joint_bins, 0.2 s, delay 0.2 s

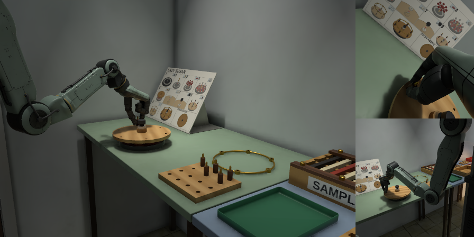R joints -17 9 109 -11 -79 15, 617 142 74, 6 0 -100, 100 0 6, 1, tips 21 42 148, 22 70 150, 8 54 76, -13 52 68. Torso joints 610. Base. Camera -20 -947 380, 60 77 -23, 79 -62 1

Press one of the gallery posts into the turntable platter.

128 128 128 128 128 128 7 128 126 128 128 130 128 128 128 128 128 128 128 128 128 128 128
